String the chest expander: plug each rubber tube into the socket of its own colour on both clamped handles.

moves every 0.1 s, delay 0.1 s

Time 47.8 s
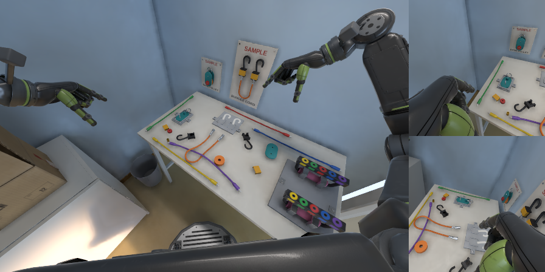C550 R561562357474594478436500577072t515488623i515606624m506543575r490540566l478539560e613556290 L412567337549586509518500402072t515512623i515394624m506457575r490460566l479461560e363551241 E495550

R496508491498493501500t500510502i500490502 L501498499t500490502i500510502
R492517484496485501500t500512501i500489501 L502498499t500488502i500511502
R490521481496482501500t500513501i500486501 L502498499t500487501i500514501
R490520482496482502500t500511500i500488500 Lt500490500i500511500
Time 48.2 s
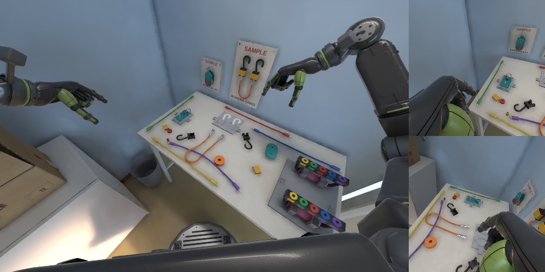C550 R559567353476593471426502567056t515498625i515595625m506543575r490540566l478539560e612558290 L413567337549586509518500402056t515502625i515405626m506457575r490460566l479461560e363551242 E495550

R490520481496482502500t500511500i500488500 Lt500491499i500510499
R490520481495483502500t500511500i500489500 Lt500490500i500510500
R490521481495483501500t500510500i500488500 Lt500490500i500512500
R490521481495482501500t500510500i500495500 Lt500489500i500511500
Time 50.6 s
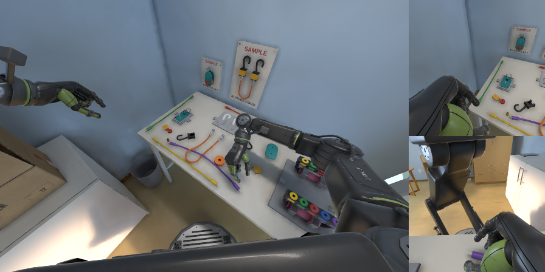C550 R534630308533576444419493442022t515522624i515572625m506544574r490540566l479539560e591580301 L413567337549586509518500402021t515479624i515428625m506457574r490460566l479461560e364551242 E495550

R496517496
hold
hold
hold
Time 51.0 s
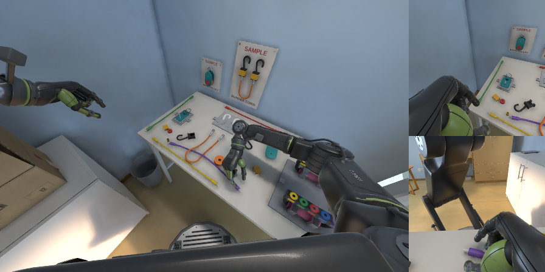C550 R532636306533576444419493442022t515522624i515573625m506544574r490540566l479539560e588584301 L413567337549586509518500402021t515479624i515428625m506457574r490460566l479461560e364551242 E495550

hold
hold
L502498499
hold
R502499499
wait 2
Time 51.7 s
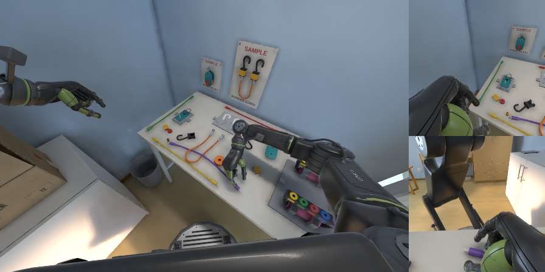C550 R533636307533576444419493442022t515522624i515573625m506544574r490540566l479539560e588583301 L413567336549586509518500402021t515479624i515428625m506457574r490460566l479461560e364551242 E495550

R495507498t500505500i500495500
R491514496500499501500
R492516496i500495500
R496513497t501512497i502488497m500499499r500500499l500500499
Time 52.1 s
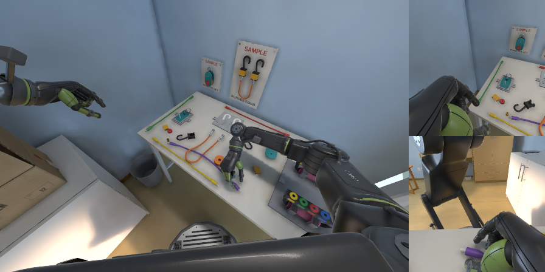C550 R530641306533577445419492442015t515526624i515568625m506544574r490540566l479539560e585586301 L413567337549586509518500402021t515479624i515428625m506457574r490460566l479461560e364551242 E495550

R499511499500500500500t500501500i500499500m500499500r499500500l500499500
R501509499t501513496i502486496m500500499r500500499l500500499 L502499498
R501505499t499495501i498505501m500500501r500500501l500500501
Rt498494502 L501499499
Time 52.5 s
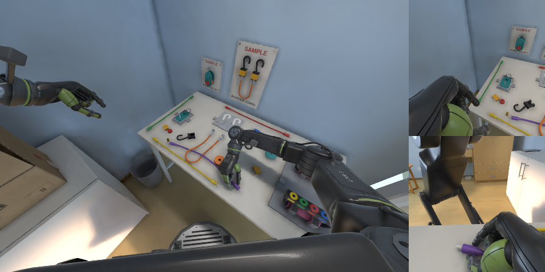C550 R529644306533576444419492442004t518533622i517560624m506543574r490540566l479539559e584588301 L413567336549586509517500402021t515479624i515428625m506457574r490460566l479461560e364551242 E495550

Rt496492503i498508502
Rt496491503i500503501
Rt495497502i500497500
R503502498500499500500t496502501i500494500r500500499
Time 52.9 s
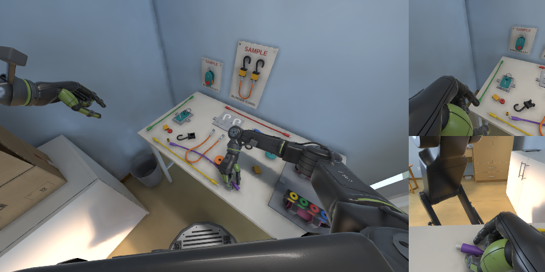C550 R529644306533576445419492442008t518532624i515567626m507543575r490540567l478539560e584588301 L413567337550586509518500402021t515479624i515428625m506457574r490460566l479461560e364551242 E495550

R503502497t497503500
Rt497504500i501494500
Rt497502500i500498500
Rt497507498i501491497m500500499l501500499
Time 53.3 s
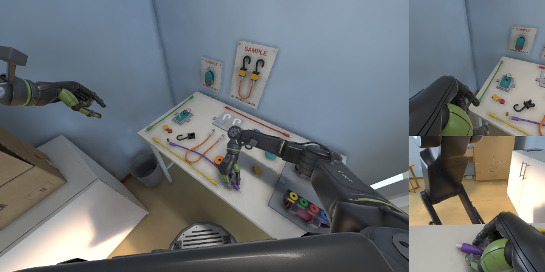C550 R529644306534576445420493441003t518535625i515562626m507543575r490540566l478539560e583588301 L413567336549586509518500402021t515479624i515428625m506457574r490460566l479461560e364551242 E495550

Rt498516494i503482493m500500497r500500497l501500497
Rt500524489i505474489
Ri505476490m500500497r500500497l501500497
R502501498500500500500t499524490m500500497r500500497l501500497
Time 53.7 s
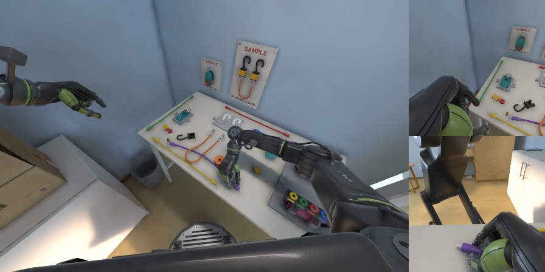C550 R529644306534576445420493441001t519536624i515560625m507544572r490540563l479539557e583588301 L413567336549586509518500402021t515479624i515428625m506457574r490460566l479461560e364551242 E495550

R502497498m500500497r500500497
R502492497501500500500m500500497r500500497l500500498 L501498499
R502485498501500501500t500523491i504478491m500500497r500500497l500500498
R502479498502501501500t501515495i503485495m500500497l500500498e511488501
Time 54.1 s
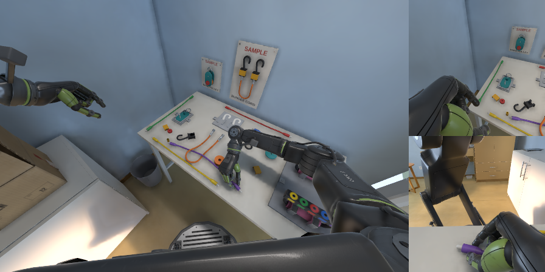C550 R529641305534577446420493441001t517536624i515560625m507544568r491540559l479539554e585587301 L413567336549586509518500402021t515479624i515428625m506457574r490460566l479461560e364551242 E495550

R504473494505501503500t500511497i502489497m500500497r500501498l500501498
R508469488509502504500m500500497
R512469482510502505500t501512496i502488496m500500497l500501499
R514470479510502505500m500501498r499501499l500501499
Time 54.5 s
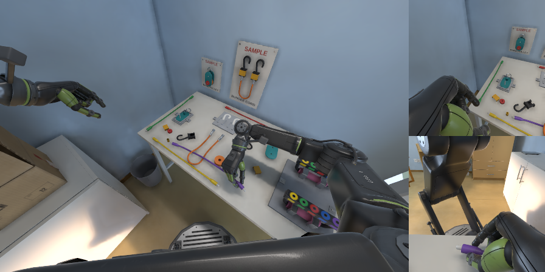C550 R532629301528584454419495442002t517535624i516560626m507544564r491540557l479540552e597580297 L413567336550586509517500402021t515479624i515428625m506457574r490460566l479461560e364551241 E495550

R511470479510502505500t502515495i502485495
R507468481510502506500i502486495m500501499r499501499l500501499
R502466483510502506500t501513496i501489496r500502499
R498466485510502505500t501516494i502486495
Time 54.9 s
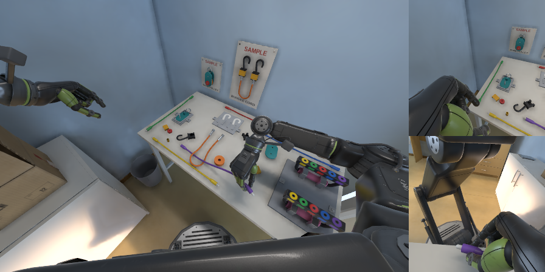C550 R535618294521592466418497443003t517535624i516560625m507545563r490541556l478541551e607574291 L413567336549586509518500402021t515479624i515428625m506457574r490460566l479461560e363551242 E495550

R496466487510502505500t501512496i502490497
R494465488510502505500e513482493
R493465489510502505500e511481495 L501498499
R492465490510502505500i501489496
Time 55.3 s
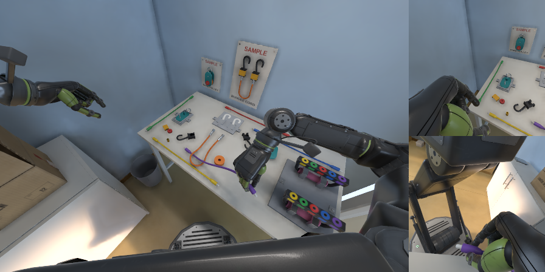C550 R532602289512598482416500446003t517535624i516561626m507545563r490543556l478542551e614564286 L413566337549586509518500402021t515479624i515428625m506457574r490460566l479461560e364551242 E495550

R491465493510502506500t502514495i502486495
R489465497510502506500t502516494i502484494
R488466500510502505500t502519493i503482493
R487467503511503505500t502521492i504479492
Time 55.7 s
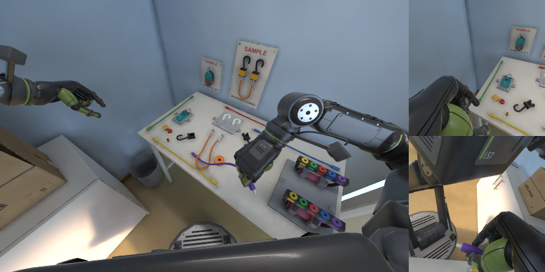C550 R527587288504600497414502449002t518535624i516560625m507545563r490543556l478542551e614559288 L413566337549586509518500402021t515479624i515428625m506457574r490460566l479461560e363551242 E495550

R486468504511503505500t502523490i504477490
R486468504510502506500t502525490i504476490
R486468505510501506500
R485467506511502505500t505524490i498475488
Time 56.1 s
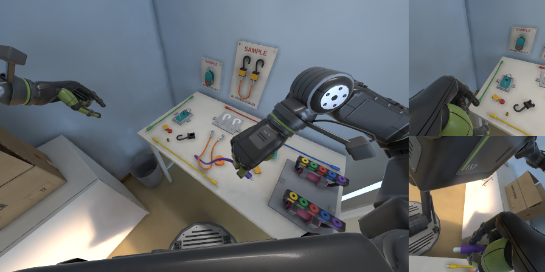C550 R521573291496599513413502452002t515536624i519560626m507545563r490543556l478542551e611553292 L413566337549586509518500402021t515479624i515428625m506457574r490460566l479461560e364551242 E495550

R481469508511502505500e486482517
R477471511511502506500t507524490i503476490e484482517
R472475515511502506500t504523490i504479491
R468479518510502506500t500516494i502486495
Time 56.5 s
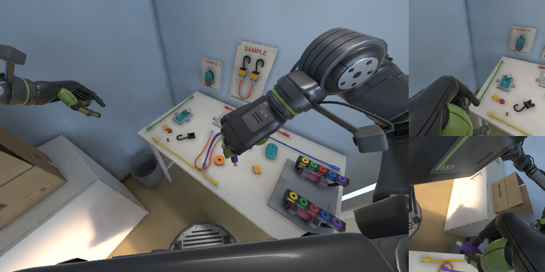C550 R512562296490596527411503454002t521536624i516560625m507545562r490543556l478542551e606547298 L413566337549586509518500402021t515479624i515428625m506457574r490460566l479461560e364551242 E495550

R465482520511502505500t497511496i501490497
R463483521511502505500t497514495i502486495
R464484521511502506500t498516494i503483494
R464484521511502506500t499519493i504480492
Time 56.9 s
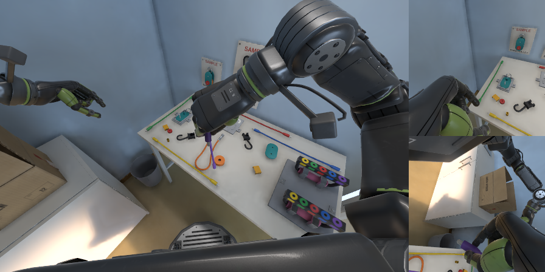C550 R496555305484590541409503458002t521536624i515561625m507545562r490543556l478542551e594542308 L413566337549586509518500402021t515479624i515428625m506457574r490460566l479461560e364551242 E495550

R465484521511502506500t499521492i504478491
R464484521512502506500t499523490i504476489
R464485522512503506500
R464485522511502506500i504476490e472490508
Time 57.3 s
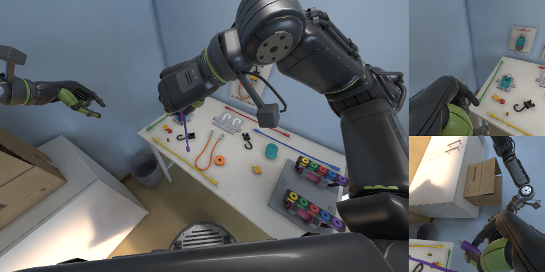C550 R478547316478579557408502462001t521537624i516560625m507545562r490543556l478542551e578537315 L413566336549586509518500402021t515479624i515428625m506457574r490460566l479461560e364551242 E495550

R464485522511502505500e472490507
R465485521511502505500e471492506
R468486519510502505500e474495505
R474488516509501505500e479496503
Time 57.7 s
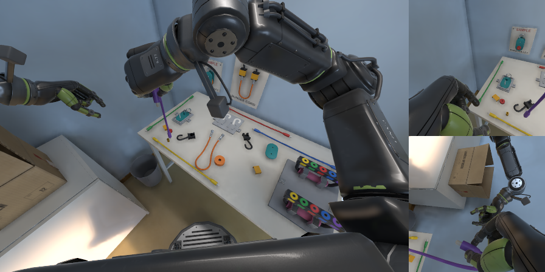C550 R462541326475568569406501465001t521537624i518561626m507545562r490543556l478542551e566533317 L413566336549586509518500402021t515479624i515428625m506457574r490460566l479461560e364551242 E495550

R481491512507501504500t498522491i502475489
R487493508505501503500t498520492i502476490
R493495504t497513495i501483494
R499498501502500501500t497509497i502489496
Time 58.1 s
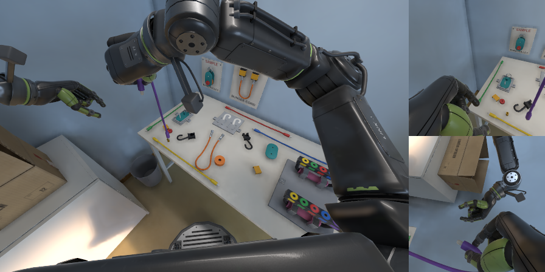C550 R455538330473562573406500466001t521537624i515560625m507545562r490543556l478542551e560532318 L413566336549586509518500402021t515479624i515428625m506457574r490460566l479461560e364551242 E495550

hold
hold
hold
hold
